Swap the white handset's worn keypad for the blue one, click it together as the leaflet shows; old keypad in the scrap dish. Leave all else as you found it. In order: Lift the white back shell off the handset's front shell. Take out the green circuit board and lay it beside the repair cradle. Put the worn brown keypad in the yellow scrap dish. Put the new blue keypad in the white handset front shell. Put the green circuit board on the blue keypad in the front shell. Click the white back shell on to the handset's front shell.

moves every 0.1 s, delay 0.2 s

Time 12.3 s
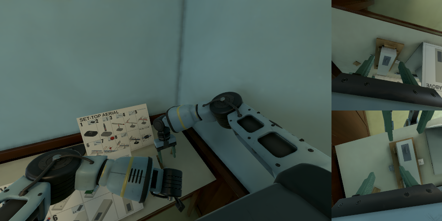C534 R502643339514593466407500462068e552551328 L496645313484591539407500462068e432571285

R476506491e485515497 L496514504
R467509488 L495516505
R464508488 L496513506
R473512488 L498513505
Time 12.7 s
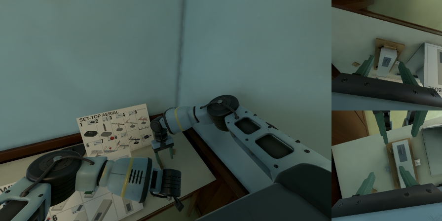C534 R497645337514593465407500462068e549554327 L495648314484591539407500462068e431572285

R485514490 L498513505
R495516492 L498512505
R501518493 L498511505
R503519494 L499507503
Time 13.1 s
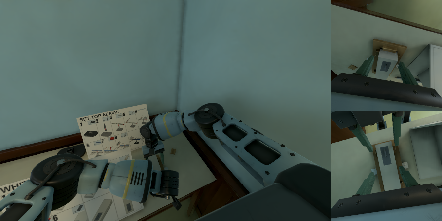C534 R486650332514593465407500462068e540560324 L493654316484591539407500462068e432575284

R503519494e498508498
R503518493
R502516494
R502510496
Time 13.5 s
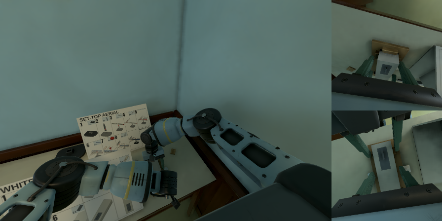C534 R486658329514593465407500463068e539564323 L493657317484591539407499462068e432577283

R501504499
hold
R500500500500500500460 L500500500500500500460
R500500500500500500460 L500500500500500500460
